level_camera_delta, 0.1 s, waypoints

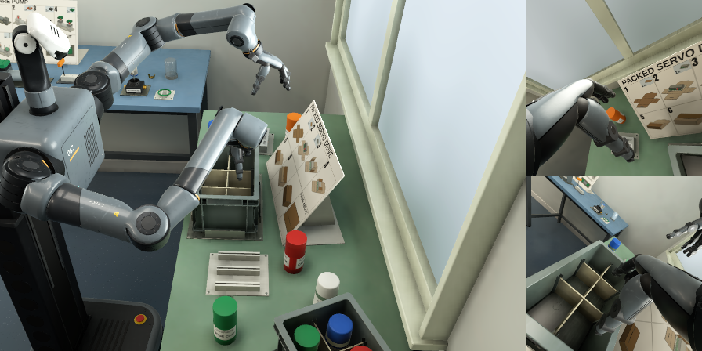R -40 840 1147, -3 100 7, -15 -7 99, 65, tips 17 -10 122, 28 99 126, 6 44 75, -13 40 67. L 56 720 1401, 0 100 1, -90 0 -43, 96, tips 17 13 122, 29 -106 123, 6 -107 125, -18 -107 121. Base. Camera 1894, 3 61 79, 100 -4 0

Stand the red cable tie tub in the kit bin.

R527504466498508499486t500510501i499492500m500500500r500500500 L500500500 B500500500
